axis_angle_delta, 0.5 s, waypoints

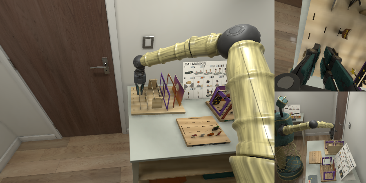R 847 -149 114, 0 0 -100, -12 -99 0, 13. Base. Camera 136 -14 674, 78 -13 -62, -16 -99 0

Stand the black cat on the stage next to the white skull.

position: 0.0 -0.1 -5.3; rotation: 0.32 -0.94 0.13 0.2
base: 0.0 0.0 0.0
